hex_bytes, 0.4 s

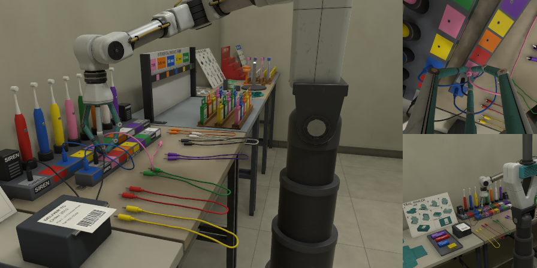R -294 331 864, -1 100 0, 95 0 -30, 8, tips 0 -11 198, 8 5 197, -8 6 198. Base. Camera 391, 0 31 95, 100 1 0

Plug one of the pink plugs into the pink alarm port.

7FD80483A800800800FFF800800800800800800800800800800800800
